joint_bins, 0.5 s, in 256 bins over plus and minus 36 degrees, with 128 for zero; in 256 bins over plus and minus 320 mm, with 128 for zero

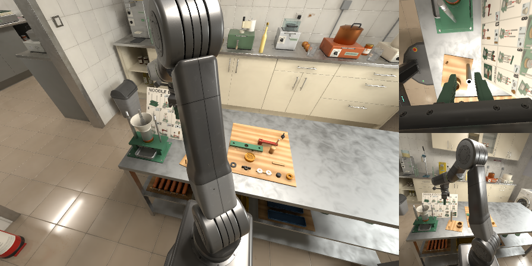R joints -38 31 82 0 66 -53, 485 255 277, 0 0 -100, 100 2 0, 32. Torso joints 538. Base. Head 13 45. Camera -90 20 762, 69 16 -71, 23 -97 0

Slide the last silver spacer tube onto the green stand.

152 141 157 128 86 105 75 128 128 128 128 128 128
